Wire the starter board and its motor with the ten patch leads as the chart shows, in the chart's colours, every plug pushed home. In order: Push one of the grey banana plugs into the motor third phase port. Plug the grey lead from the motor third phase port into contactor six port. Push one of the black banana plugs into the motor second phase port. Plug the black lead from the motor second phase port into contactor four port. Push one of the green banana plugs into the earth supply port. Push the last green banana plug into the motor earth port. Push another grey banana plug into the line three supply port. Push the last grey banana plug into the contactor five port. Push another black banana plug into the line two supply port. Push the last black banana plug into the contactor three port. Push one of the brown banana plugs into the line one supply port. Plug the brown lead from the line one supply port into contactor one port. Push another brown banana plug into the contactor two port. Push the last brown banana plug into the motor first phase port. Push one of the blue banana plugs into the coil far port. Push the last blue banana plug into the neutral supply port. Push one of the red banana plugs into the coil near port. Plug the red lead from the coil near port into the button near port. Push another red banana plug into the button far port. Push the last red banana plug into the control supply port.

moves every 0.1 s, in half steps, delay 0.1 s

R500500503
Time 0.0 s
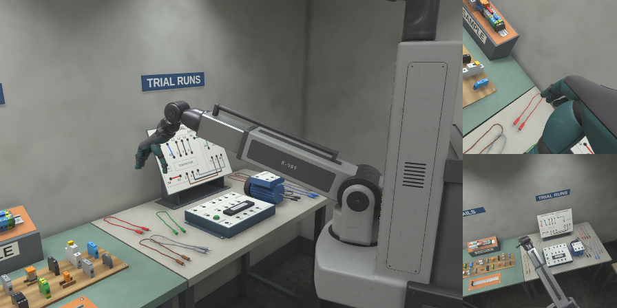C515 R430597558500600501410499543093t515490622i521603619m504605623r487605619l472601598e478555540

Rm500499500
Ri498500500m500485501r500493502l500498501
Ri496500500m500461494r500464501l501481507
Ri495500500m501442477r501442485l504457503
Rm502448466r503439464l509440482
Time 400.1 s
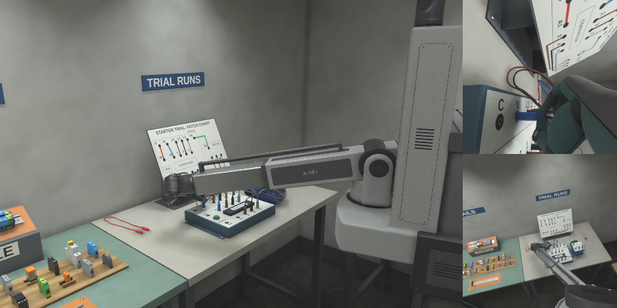C515 R473651619569568524490476597000t515541602i520549601m507533570r492528564l483531556e468617573

R498522501499498498500
hold
hold
R498506501t505512493i503488491m500500501r499501500l500500502
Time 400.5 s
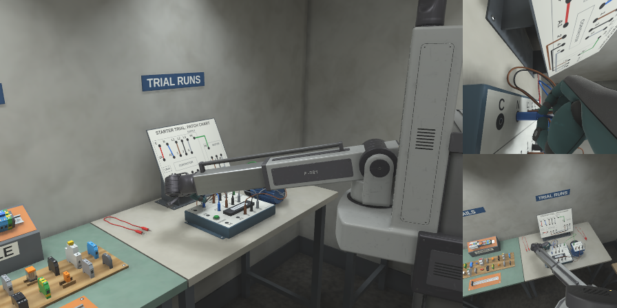C515 R473652619568569525489476596000t515542601i520550600m507533570r492528564l483531556e468617573

R498494501t504504499i501498498m500500505r499501505l500501504
R498492501t502493501i498511503m499502512r499501506l500501510
Rt501488502i498517504m499503512r499502511l500500508
R500494500t502488501i497518504l500500506
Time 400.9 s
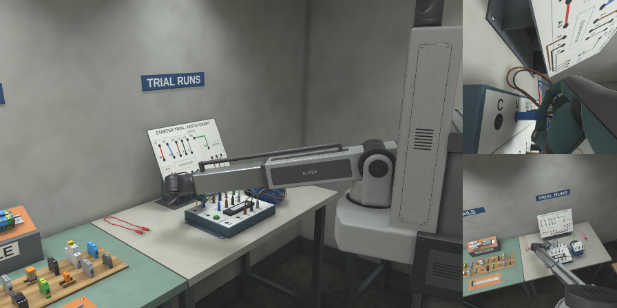C515 R473651619569568524489477597000t516539602i521554602m507533578r492529570l483531562e468616572

R500496503t502491502i497511502m500502507r500502506
R500496503t501497501i498503501r500501503l500501502
R497494503i499499500m500501504l500501505
R494488499
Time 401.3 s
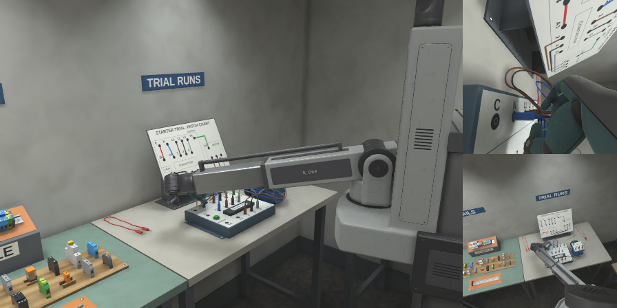C515 R473650619569568525489477597009t518528604i517569606m506536586r491531578l483532567e468616572

R490482498
R486474496m500501500
R483466495t500502500i500498500m500500499
R483462495494490502500t500505499i501495499
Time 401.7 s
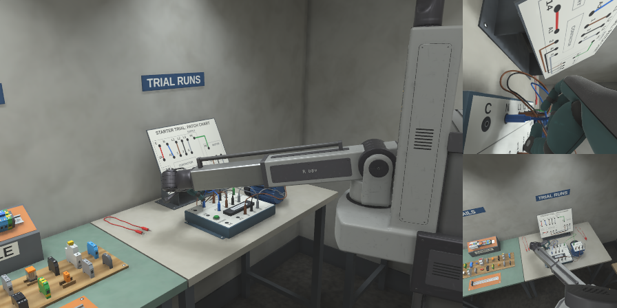C515 R471645618569568525489477597008t517528604i517568605m506537587r491532579l482532570e466612572

R485464497487478503500t501504498i501496498m500499499r500499498l500501500
R492472496478464505500t500499500i500499500m499500500r500500499l500500501
R499482498472454507500t500501500i500499500m500500501
R508492501469448507500t500503499i501494498m500500499r500499498l500500499
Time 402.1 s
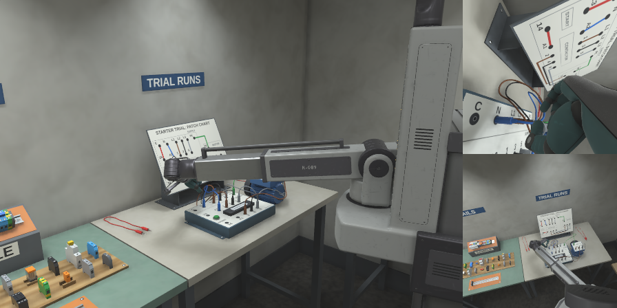C515 R468638617562573529470488595004t518531603i518564604m506536586r491532578l482532570e470602570

R511500504469448507500t500499500i500499500m500501500r500500499l500500501
R511506504469448510500t499500500i500499500
R512506506469448510500t500500501i500502501m500500501
R514506504468448508500
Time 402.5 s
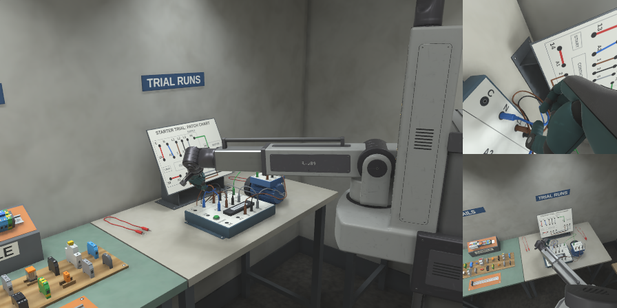C515 R469639617546583532437505577002t517532603i519562604m506537586r491532578l482532570e487594573

R513506507469450507500
R518504509473458509500
R523502510479468506500i499500500
R516502507488482504500
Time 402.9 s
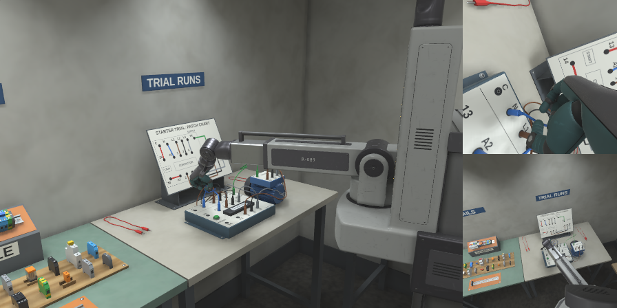C515 R472640618532591528414515550001t518533604i519562604m506536587r491532578l482532570e502589582

hold
hold
hold
R501500502
B508505500
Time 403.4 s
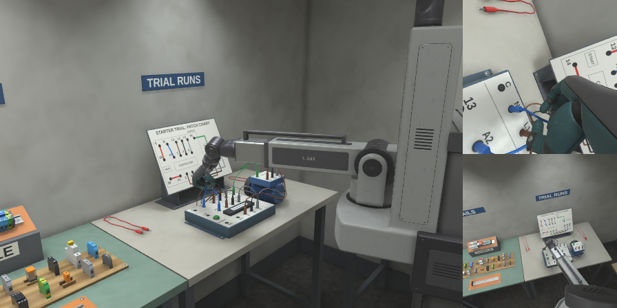C515 R473640619529592527412515545001t518533604i518562604m506536587r491532578l482532570e507589585

B521511500
R491504502499498498500 B530516500
B529516500
R500500500 B519511500
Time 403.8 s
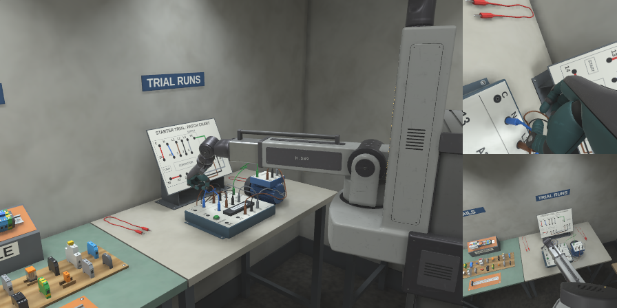C515 R465640619529592526412515544001t518533604i518562604m506536587r491532578l482532570e498589585

hold
hold
hold
hold
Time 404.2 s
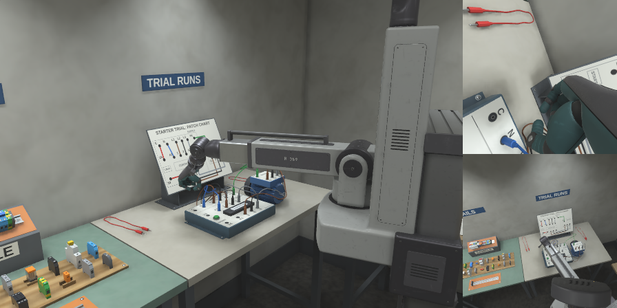C515 R459640618530592526412516544001t518533604i518562604m506536587r491532578l482532570e493588584

hold
hold
hold
R469512487496494501500
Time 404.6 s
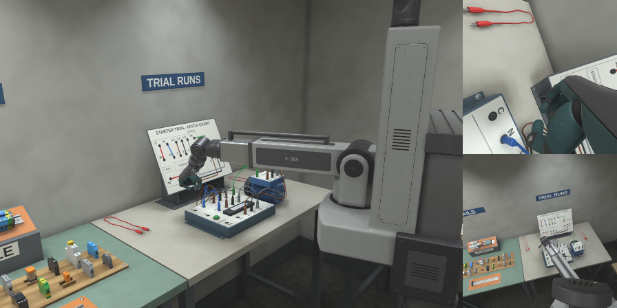C515 R460640618529592526411516544001t518533604i518562604m506536587r491532578l482532570e493588584

R436522475491486502500
R422528470483470504500
R425528471474456506500
R425526471468448508500
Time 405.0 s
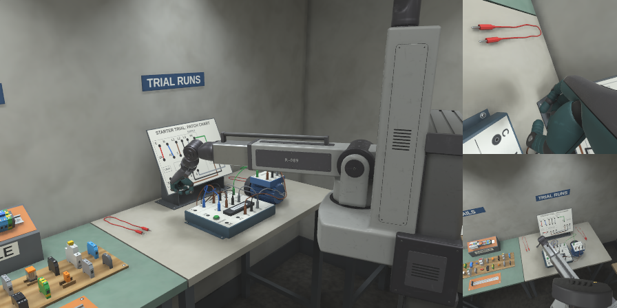C515 R449644613526594523407517532001t518533604i518562604m506536587r491532578l482532570e485591585

R423526472466446509500
R425528474466448509500
R423530472466448509500
R425532474466448509500
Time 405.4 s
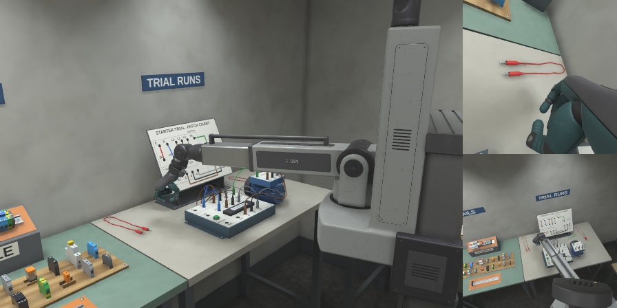C515 R434650607516598511401516496001t518533604i518562604m506536587r491532578l482532570e474595596

R426536475468448508500
R433542477471454508500
R445544480477462506500
R466546486485478504500
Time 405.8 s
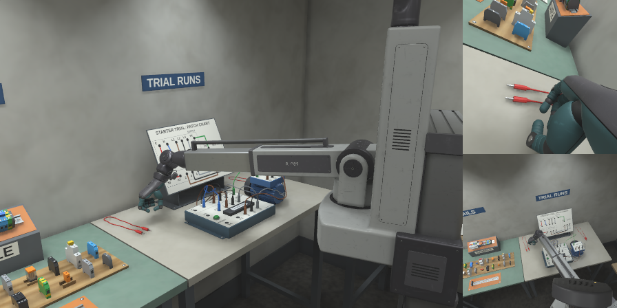C515 R416658599510599491412505453001t518533604i518562604m506536587r491532578l482532570e456606608

R484544493493492501500
R495526497
R500508500498500501500
R501500502
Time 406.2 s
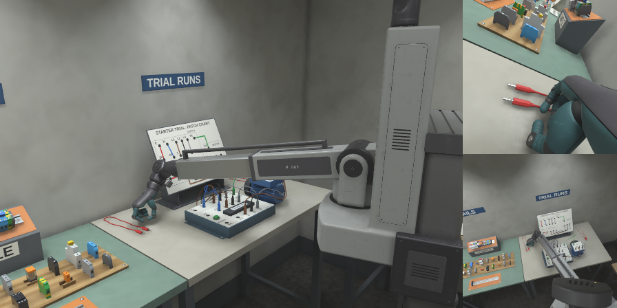C515 R411667597510598486417501444001t518533604i518562604m506536587r491532578l482532570e449615611

hold
R499500498
R494500487500498500500
R490502475
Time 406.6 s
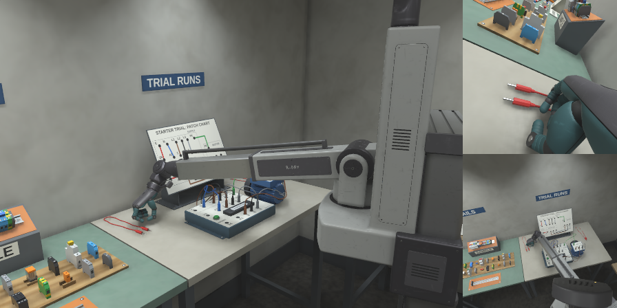C515 R411667597510598485417500444001t518533604i518562604m506536587r491532578l482532570e449615611

R487506472501498502500
R488510476
R493516485500498500500
R497522497
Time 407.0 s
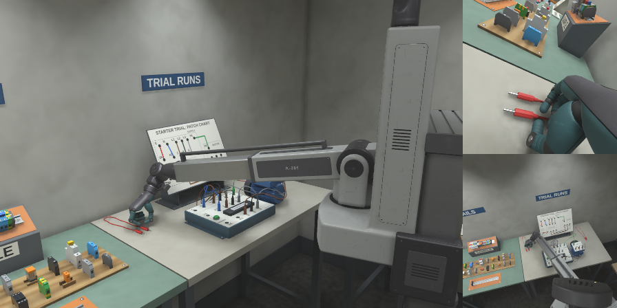C515 R409668591509599486418500443001t518533604i518562604m506536587r491532578l482532570e447616606

R500520500
R500516500
R500510500
Ri500501501
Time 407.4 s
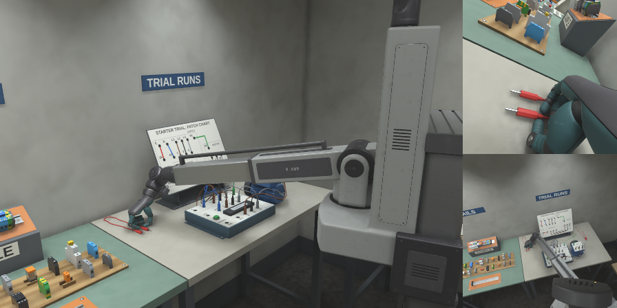C515 R408672590509599486418500442000t518534603i518562604m506536587r491532578l482532570e446619605

Rt499503501i500497500
Rt500504501i501496500
hold
Ri501496500
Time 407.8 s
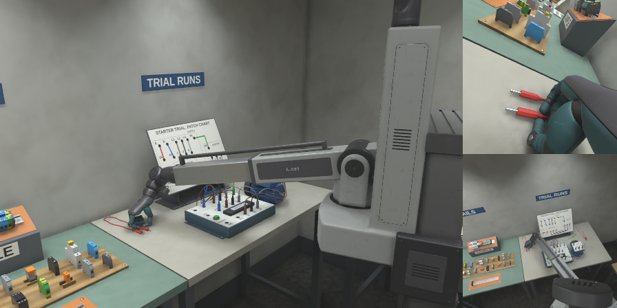C515 R408672590509599486418500442000t518536603i519560604m506536587r491532578l482532570e446619605

Rt500502501i500496499
Ri500496499
Rt499502502i500496499
Rt500502502i501496499
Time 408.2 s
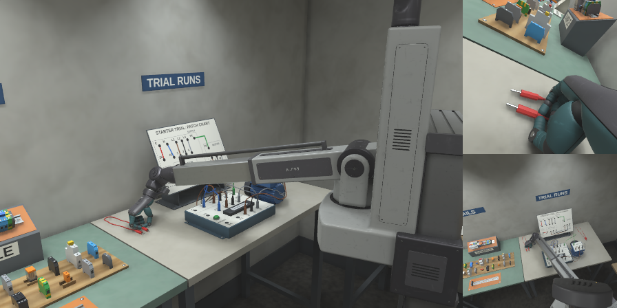C515 R408672590509599486418500442000t518539602i519556603m506536587r491532578l482532570e446619605

Rt500503502i501496499
Ri501495498
hold
Rt499503501
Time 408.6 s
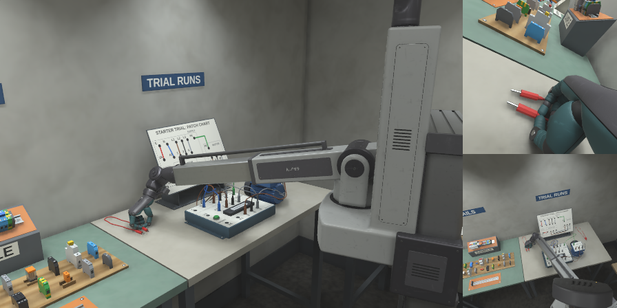C515 R409672590509599486418500442000t518540603i520554603m506536587r491532578l482532570e446619605

Ri500499499
Rt499499501
Rt500501500i501496497m500500498r500499498l501500499
Rt500503498i501493495m500498496r500499496l501499497
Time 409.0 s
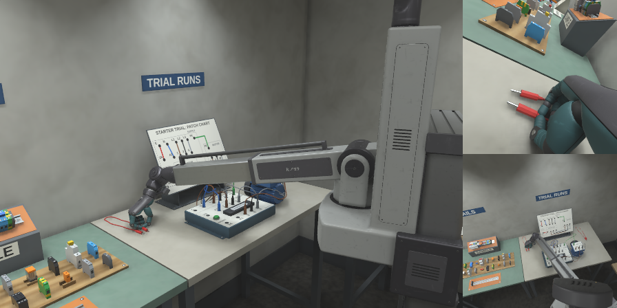C515 R409672590509599486418500442000t518541603i520554604m506536587r491532578l482532570e446619605

Rt500505498i501493495m500498496l502499496
Rm500498496r500499496l502499496
R500502500m500498496r500499496l502500496
R500498500m500498496r500499496l501499496
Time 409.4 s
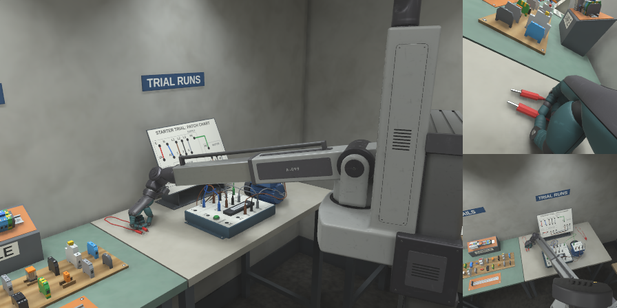C515 R409672590509599486418500442000t518541602i520552602m506534583r491531576l483531567e446619605

R498488501m500499496r500499496l501499496
R500478503t500504499m500499496r500499496l501499496
R501472502t501502500i501496498m500499496r500499496l501500498
R501472502t500501500i500497498m500500497r500499496l500501499
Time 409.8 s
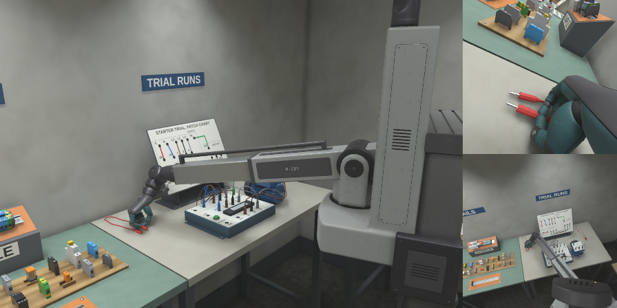C515 R408670590510599486418500442000t518541602i520552602m506533578r492529571l484530561e446617605

R500478500r500500497
Rl500501502
Rm500501501
R500500503
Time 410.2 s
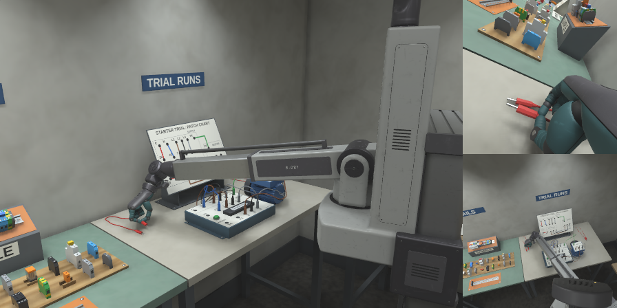C515 R408665590510599486418500442000t517540603i520553603m507532575r492529568l483530560e447613605

Rr500500499
R505486503502502499500
R514462501504504499500
R534448501510516497500
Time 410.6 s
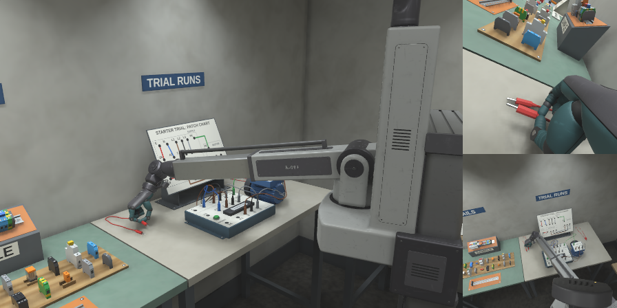C515 R409664590510599486418500443000t517540603i520553603m507533576r492529569l483531560e447612605

R558452502522534492500l500500502
R575462504534548491500i501496497
R582470503538552490500t501503499r500500498l500500501
R584474502537554488500i501495497m500500498r500500497l501501499
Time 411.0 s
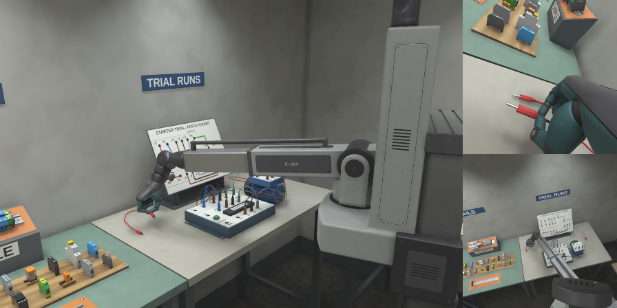C515 R420655591513599499408511464000t517540603i520553603m507533576r492529569l483530561e461600595

R583478505537554488500t501504498i501494496m500500496r500500496l501501498
R582480506540554489500t501505498m500499496l501500497
R582480506540554489500i502493495m500499497r500500496
R585478506534546488500m500500498
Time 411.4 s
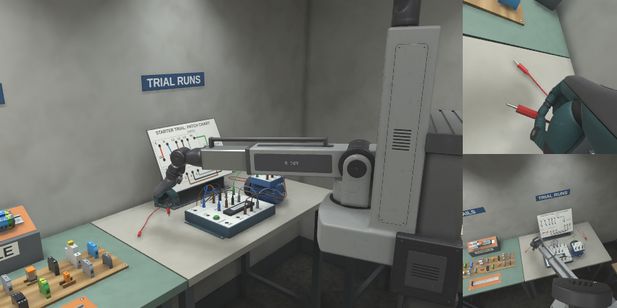C515 R438650593524595518403523507000t517540603i520552603m507533573r492529566l483531559e477594576

R587474506525534490500
R570476507516522495500m500500499l501500500
R534488504
R507498502m500500499
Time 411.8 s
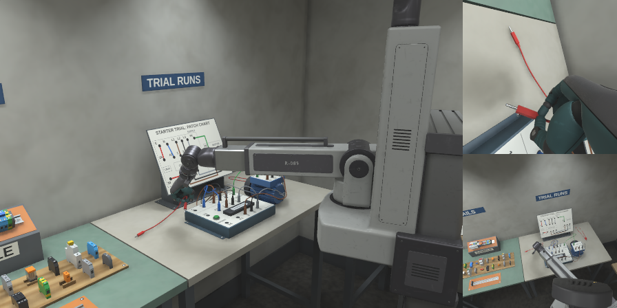C515 R456644594534590528410523537000t518541603i520552603m507533571r493529564l483531557e489591565

Ri501495496
Rt500503499i501496497r499500499
Rt501502500i501497498m500500503r499501500l501500502
Rm500500504r499501502l501500503
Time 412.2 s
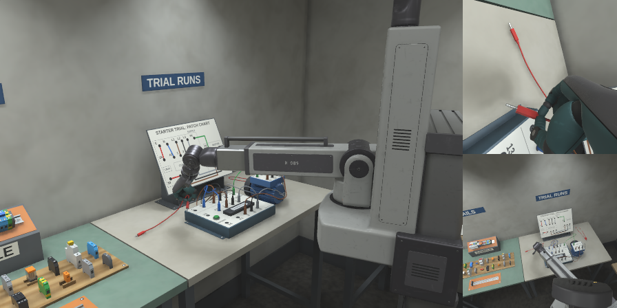C515 R457644594535589529410523538000t517541603i520552603m507533570r493529564l483531557e489591565

Rm500500505l501501504 B498501500
Rr499500502 B496501500
Rt500502499l501500503 B494501500
Rm500501501 B493502500
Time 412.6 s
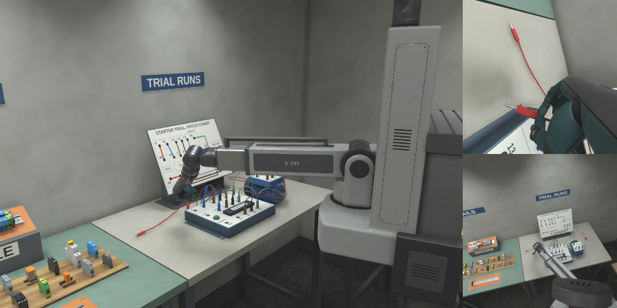C515 R458644594535589529410523538000t518541603i520552603m507533575r492530567l483531560e490591564

B492503500
Rm500500501 B491503500
Rr500500499 B491503500
B491503500
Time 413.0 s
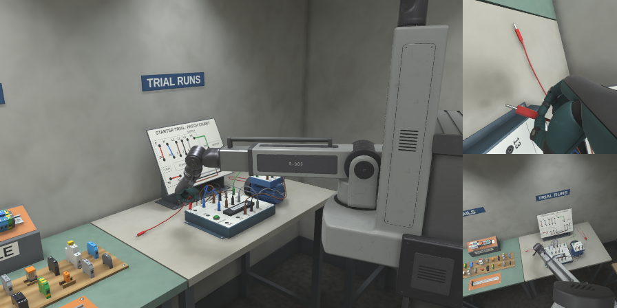C515 R460644591535589529410523538000t518540603i520552603m507533576r492529569l483530561e492591562

B491503500
B492502500
B493502500
B495501500
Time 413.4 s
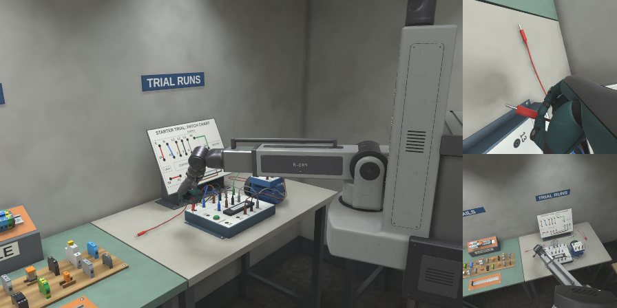C515 R463644589535589529410523538000t518540603i520552603m507533576r492529569l483530561e495591559

B497501500
hold
hold
hold
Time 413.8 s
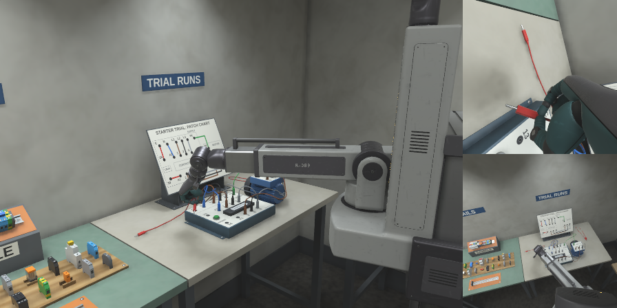C515 R464644588535589529410523538000t518540603i520552603m507533576r492529569l483530561e496591558

R522488490503504500500
R544474472509512498500
R542466456518528493500
R532470451528542490500t500503499i500496497
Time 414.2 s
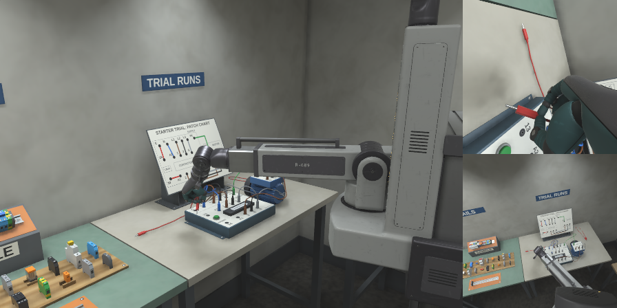C515 R468642586536589529411523540000t518540603i520552603m507533576r492529569l483530561e500589554

R551480477534550488500i500495496m500500498r500500497l501501500
R578490511536552487500t501504499m500500497r500500496l501500498
R592496534534552488500t501505498i502494495m500500496
R594500540535552490500m500500496r500500496l500500498
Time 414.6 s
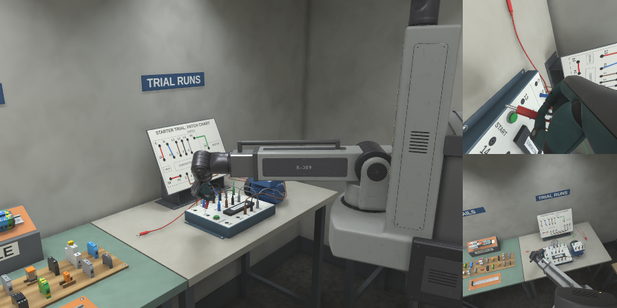C515 R481636580553578533433514573000t517541603i520552603m507533575r492530568l483531560e500590541

R592506541537552488500t501505497i502493495r500500496l500500498
R590510541534550488500
R580518538528542487500m500499499
R568526533522534490500
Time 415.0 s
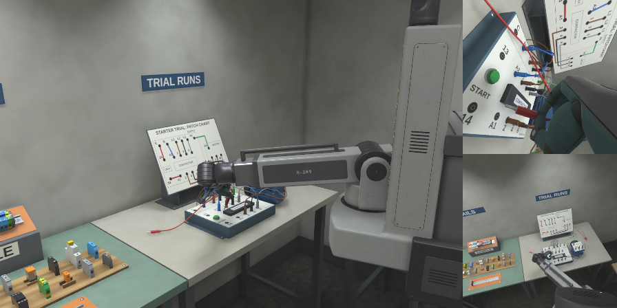C515 R502636588570566528465497594000t517541603i520552603m507533571r492529564l482530557e504599544

R545534520513520494500m500500499
R523540512
R508528507502502499500t500505498i501495496
Rt500503499i501496497l501501501
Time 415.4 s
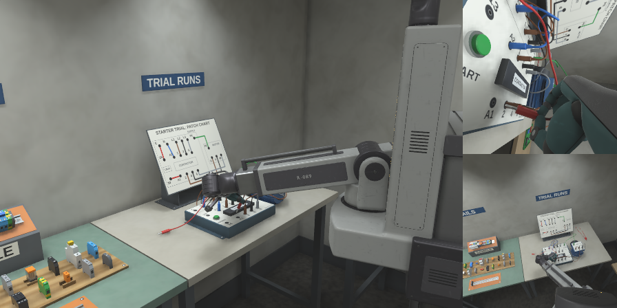C515 R513643592576560524480487597000t518541603i520552603m507533570r492529564l482530557e506608547

Rt501502500i501497498m500500502r499500500l501501502
R500500503m500500504r499500502l501500503
R501502502m500500505r499500503l501500504
R505508503505502503500
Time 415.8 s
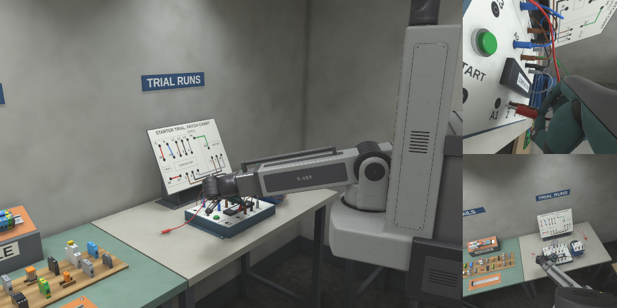C515 R513644592576560523480487597000t518540603i520552603m507533572r492529565l482531558e506610548

R509514505511504507500t500502499r500500501l501500503
R507510505508504507500m500500501
R503504503
R500502503m500500501
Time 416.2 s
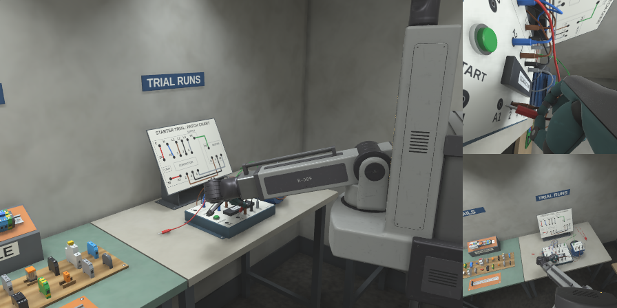C515 R514646593575562525483481597000t518540603i520552603m507533575r492529568l483530561e508612547

Rl501501501
hold
hold
R498504501
R497508500
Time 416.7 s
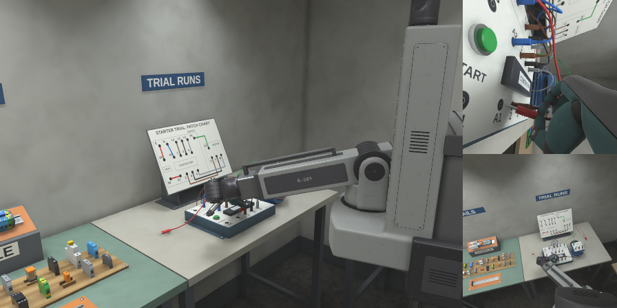C515 R514646593575562525483481597000t518540603i520552603m507533576r492529568l483531561e508612548

R497510500
R498508501
R498506501
R498506501
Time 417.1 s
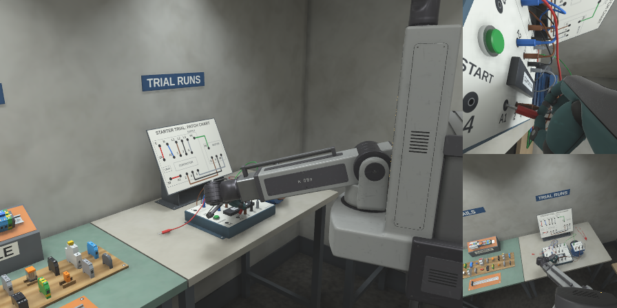C515 R514648593575562525483481597000t518540603i520552603m507533576r492529568l483531561e507613547

R493502501498500504500
R486496499496500508500
R483496495496500511500i500496497
R482500497496500511500t500503499i500495496m500500499l501500500
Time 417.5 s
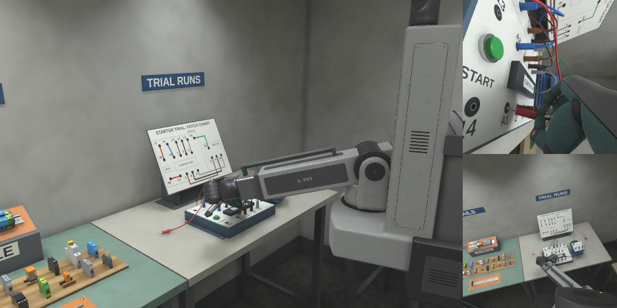C515 R512648592572565524484482597000t518540603i520552603m507533576r492529568l483531561e507613547

R483504498498500510500t501504499m500500498r500500497l501500499
R485508497498500510500i501494496m500500497r500500496l501500498
R493512501t501505498m500500496l501500498
R501516504i502493495r499500496l501500498
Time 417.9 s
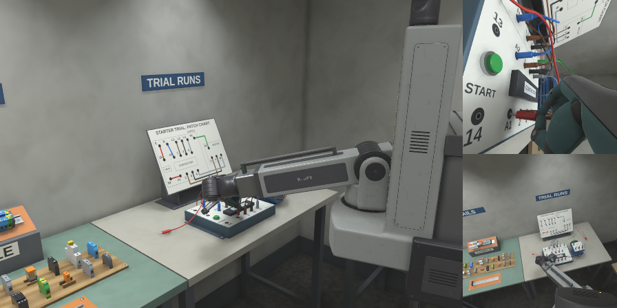C515 R509648591567571523485483597000t517541602i520552603m507533574r492529566l483531559e506610547

R505514503t501505498m500500497
R504512502
R500510503
R496508501l501500500
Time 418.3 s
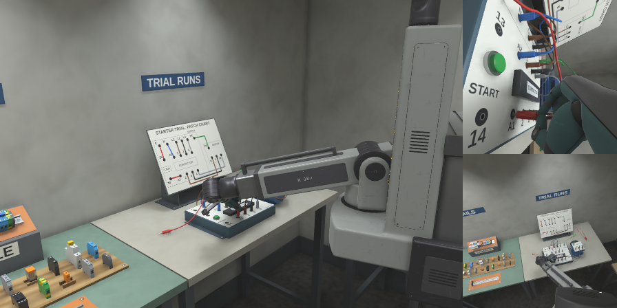C515 R509650591567571523485483597000t516542601i520552602m507533570r492529564l483531557e506611547

hold
Rr500500499
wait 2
R501512502t503509496i502489492m500500501l501500501
R501516502t504514492i504485488
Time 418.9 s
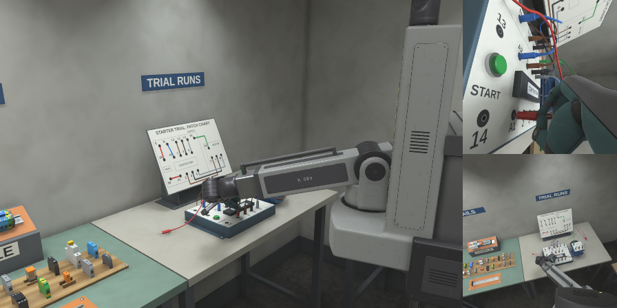C515 R509650591567571523485483597000t516542601i520553603m507533570r492529564l483531557e506611547

R501520502t505514492i504484487
R498524501m500500499
R498526501t505513493l501500500
R501528502
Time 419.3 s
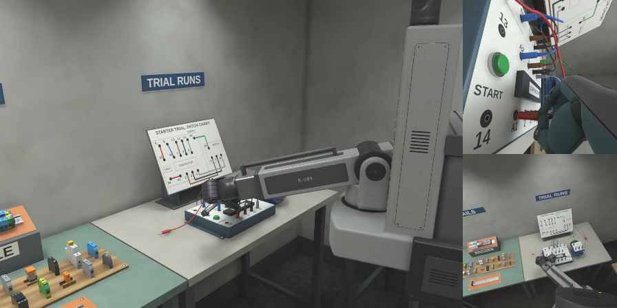C515 R509651591567571523486482597000t514543600i520552602m507533571r492529564l483530557e505612547

hold
hold
hold
hold
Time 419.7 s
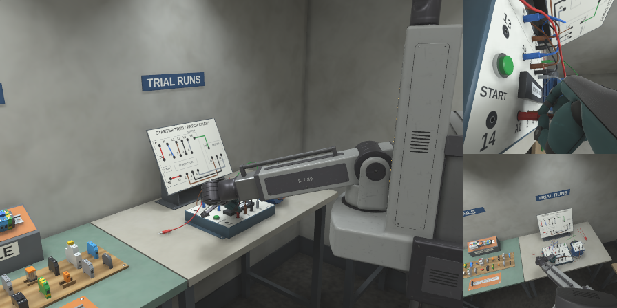C515 R508652591567571523486482597000t514544600i520552602m507533570r492529564l483530557e505613547

R501506502l500501500
R500494503t505507497i502491493m500500503r499500503l500500502
R500492503499500498500t503496503i500504500m500500508r499501507l500500505
R501494502t502488503i498513502m499502510r499502513l500501511
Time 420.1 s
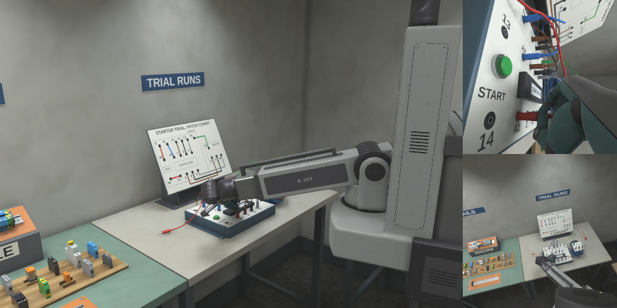C515 R508651591567571522485483597000t516543601i520552602m507533571r492529565l482531558e505612547

R501494502t501486503i497515503m499502509l500501507
Rt501486503i498512503m500502507r500502507
R500498503i499505501m500503507r500501503l500501505
R497496503t500498500i500501500m500503508
